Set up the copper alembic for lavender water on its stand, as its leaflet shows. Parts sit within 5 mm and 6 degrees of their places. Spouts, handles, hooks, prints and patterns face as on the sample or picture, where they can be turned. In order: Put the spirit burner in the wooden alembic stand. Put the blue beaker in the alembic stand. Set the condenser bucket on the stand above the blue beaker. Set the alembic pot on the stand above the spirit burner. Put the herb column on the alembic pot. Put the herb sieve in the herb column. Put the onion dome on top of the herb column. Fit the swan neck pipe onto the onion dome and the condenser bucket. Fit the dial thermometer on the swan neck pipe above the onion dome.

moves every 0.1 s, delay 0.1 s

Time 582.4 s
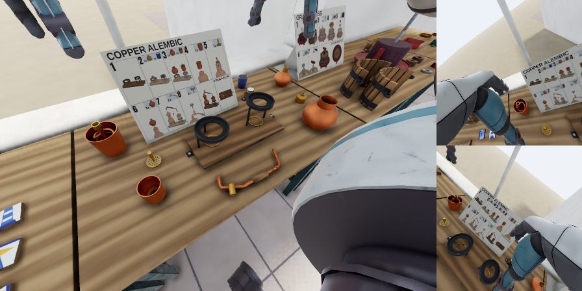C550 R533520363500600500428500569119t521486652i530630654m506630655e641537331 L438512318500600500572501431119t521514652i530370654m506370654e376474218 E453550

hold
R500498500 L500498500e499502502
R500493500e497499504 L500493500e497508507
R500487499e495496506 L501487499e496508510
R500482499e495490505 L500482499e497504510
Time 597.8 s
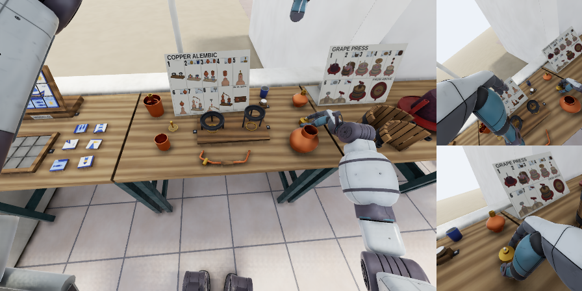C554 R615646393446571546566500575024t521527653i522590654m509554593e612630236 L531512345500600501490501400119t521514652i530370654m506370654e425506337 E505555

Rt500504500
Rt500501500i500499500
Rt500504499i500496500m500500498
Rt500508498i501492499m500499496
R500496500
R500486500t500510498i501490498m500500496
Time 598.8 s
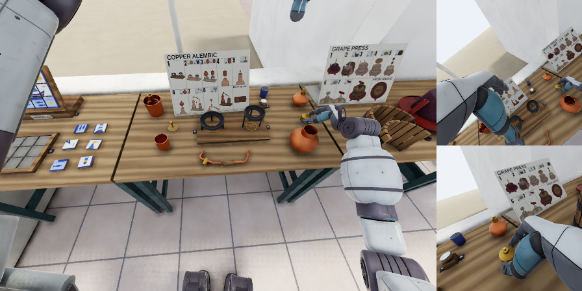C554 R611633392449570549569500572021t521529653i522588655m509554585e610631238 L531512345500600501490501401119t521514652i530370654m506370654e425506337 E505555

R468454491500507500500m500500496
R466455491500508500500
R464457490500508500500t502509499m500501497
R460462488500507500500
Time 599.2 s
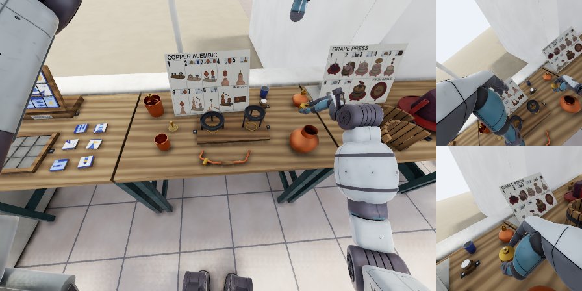C554 R598614389455570555577500564021t521529653i522588655m509554581e602634243 L531512345500600501490501401119t521514652i530370654m506370654e425506337 E505555

R455470485499507500500
R451478482499507500500m500501498
R449487479500508500500
R448496478500508500500
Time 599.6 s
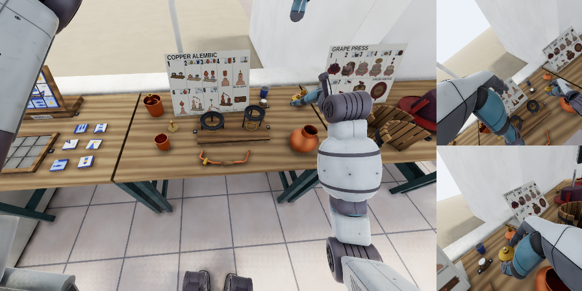C554 R582603383460570559583500556022t522529653i522588654m509555579e593637247 L531512345500600501490501400119t521514652i530370654m506370654e425506337 E505555

R447502477499507500500e463513497
R447506476499507500500e466511493
R448510476499507500500e482507492
R449514476499507500500e487505491
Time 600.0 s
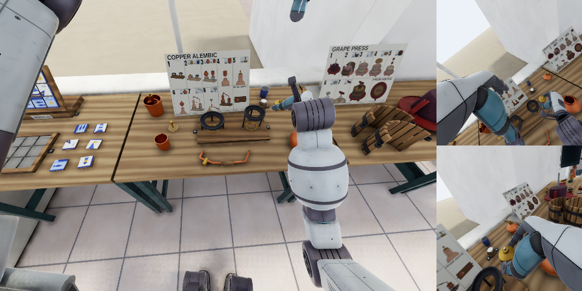C554 R557603373468570563589500545022t522529653i522588654m509556578e576643244 L531513345500600501490501400119t521514652i530370654m506370654e425506337 E505555

R451517476499507500500e494503494
R450519476500507500500e487505493
R451522477499508500500e474508490
R450523478499508500500e463509488
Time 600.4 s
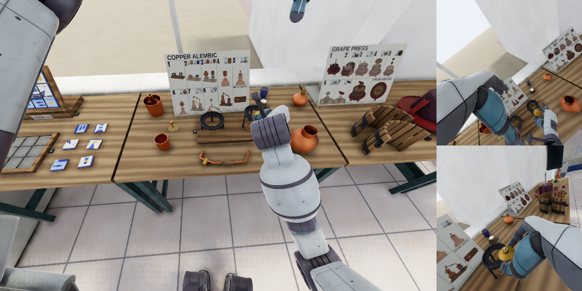C554 R537610362475570567594500534022t522529653i522588654m509556578e569645240 L531513345500600501490501400119t521514652i530370654m506370654e425506337 E505555

R450523480499507500500e461508487
R450524481499507500500e460507487
R450524485500507500500e460505490
R450526490500507500500e460503492
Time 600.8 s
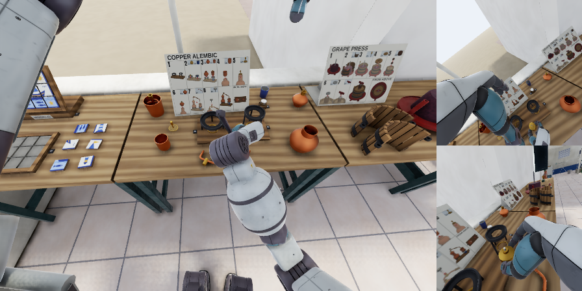C554 R519619355482571569597500525022t522529653i522588654m509556578e557648236 L531513345500600501490501400119t521514652i530370654m506370654e425506337 E505555

R452528499499508500500e462500500
R455528510499508500500e476494520
R463526519499506500500e494491538
R477521527500505500500e500489541
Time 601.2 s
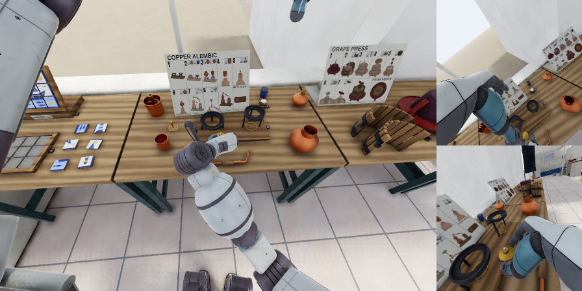C554 R497632356492570570599500512022t522529653i522588654m509556578e542647243 L531513345500600501490501400119t521514652i530370654m506370654e425506338 E505555

R489516526499504501500e501491531
R496513517e501495516
R499512507e502499504
R500511503
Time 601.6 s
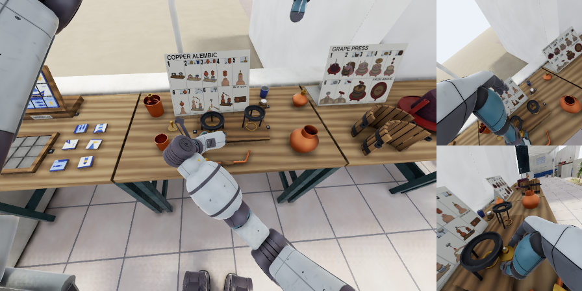C554 R492639364495571570600500507022t522529653i522588654m509556578e542644250 L531513345500600501490501400119t521514652i530370654m506370654e425506337 E505555

R500509503
R500508503500500500500
R500505503
hold
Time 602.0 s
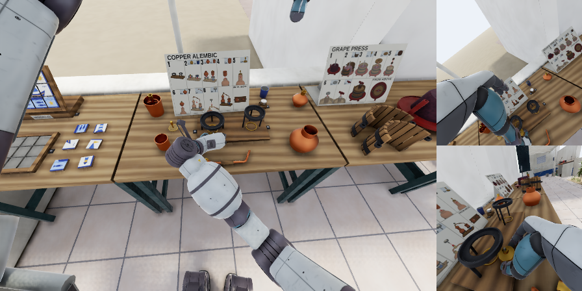C554 R492643366495571570600500507022t522529653i522588654m509556578e542644250 L531513345500600501490501401119t521514652i530370654m506370654e425506337 E505555

Rt499510498
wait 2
R500501500500500500500t499505499i500495499
R501500500t500501500i500499500
R501500500503500500500t500499500i500501500
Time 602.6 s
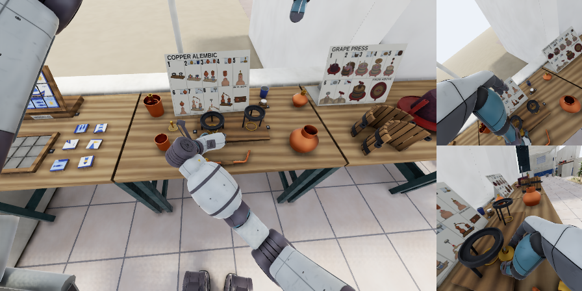C554 R492642366495571571600500507023t522528653i522588654m509556578e542644250 L531513345500600501490501400119t521514652i530370654m506370654e425506337 E505555

R500501499507500501500
R500502498512500501500t501499500i500501500
R501503498516500501500i500501500e517504489
R501504498517500501500t500497500i499503500
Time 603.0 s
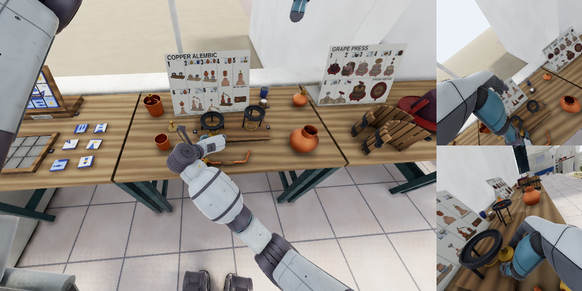C554 R493642366494561579600500507026t523526653i522589654m509556578e544645248 L531513345500600501490501401119t521514652i530370654m506370654e425506337 E505555

R500504498517500501500t500497500
R499503499513500501500t500498500i500501500
R500501499509500501500t499499500m500499506
Rt499499500i500501500m500498509
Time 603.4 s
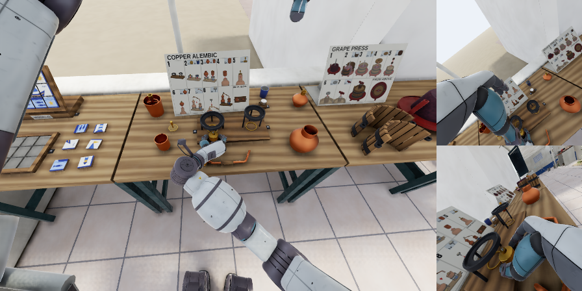C554 R492643365493542591600500507029t523524653i522592654m509555579e551647243 L531512345500600501490501401119t521514652i530370654m506370654e425506337 E505555

Rm500499510
Rm500500508
Rm500500505
Rm500500503
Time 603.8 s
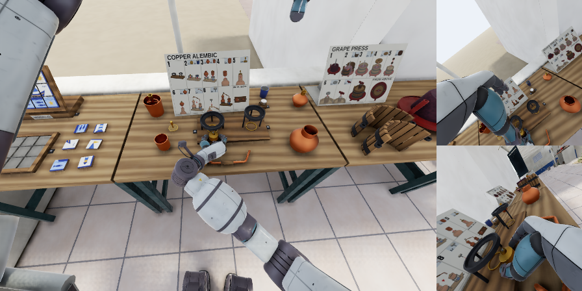C554 R492643365493541591600500507029t522523653i522593654m509554591e551647243 L531513345500600501490501401119t521514652i530370654m506370654e425506337 E505555

Rm500500502
Rt499502500i500499500
R499501500501500500500t499505500i500496500
R498502501t500505500
R498502501t500505500i500496500
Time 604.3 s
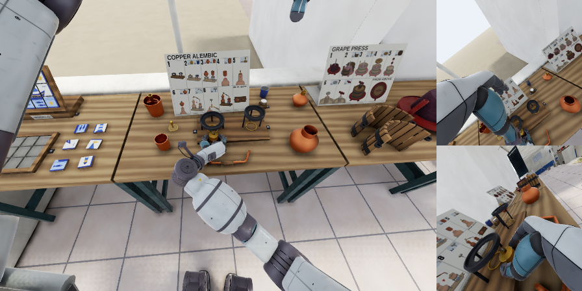C554 R492643365493540591600500507024t521527653i522590655m509554593e551647243 L531513345500600501490501401119t521514652i530370654m506370654e425506337 E505555

Rt500504500i500496500
Rt500501500i500498500
Rt500504499i500495499m500500498
Rt500508498i501492498m500499496
Rt500509498i501492498
